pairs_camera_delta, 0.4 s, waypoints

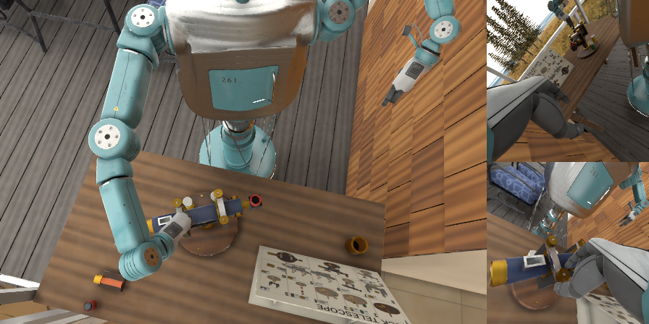R -176 195 870, -3 34 94, 60 -75 29, 23, tips 15 20 124, 15 73 126, 7 44 74. L 462 -209 958, -2 35 94, 56 -77 30, 33, tips 15 -14 124, 15 -80 125, 6 -44 74. Base. Camera 1122, 2 -34 -94

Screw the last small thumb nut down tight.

R: position x=+0 y=+1 z=+2 rotation rx=+0.0 ry=+0.1 rz=+0.2 grip=-8 thumb thumb_x=+0 thumb_y=+4 thumb_z=+0 index index_x=+0 index_y=-7 index_z=+0 middle middle_x=+0 middle_y=+0 middle_z=+0 | L: position x=+0 y=+0 z=+0 grip=+1 thumb thumb_x=+0 thumb_y=+0 thumb_z=+0 index index_x=+0 index_y=+0 index_z=+0 middle middle_x=+0 middle_y=+0 middle_z=+0
